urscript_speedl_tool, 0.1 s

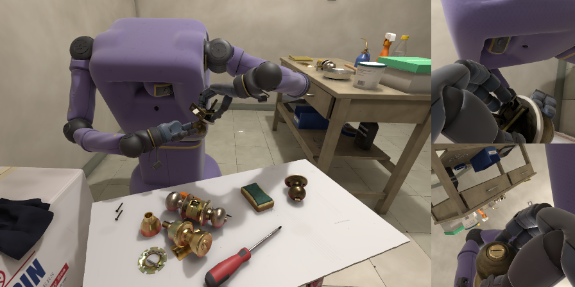R -55 292 623, 92 -36 -17, 24 16 96, 40, tips 18 12 106, 26 67 107, 7 67 107. L -19 236 626, -57 81 -15, 66 34 -67, 39, tips 17 -14 106, 26 -69 106, 7 -69 106. Camera 461, 1 48 87, 100 -1 0

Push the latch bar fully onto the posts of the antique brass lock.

speedl(in_tool([0.000, 0.000, 0.000, 0.00, 0.00, 0.00]), a=5) # right
rq_move(180) # right
set_thumb([0.000, 0.000, 0.000]) # right
set_index([0.000, 0.000, 0.000]) # right
set_middle([0.000, 0.000, 0.000]) # right
speedl(in_tool([-0.004, 0.001, -0.016, 0.00, 0.00, 0.00]), a=5) # left
rq_move(108) # left
set_thumb([-0.001, 0.082, -0.011]) # left
set_index([0.000, -0.075, -0.011]) # left
set_middle([0.000, -0.079, 0.001]) # left
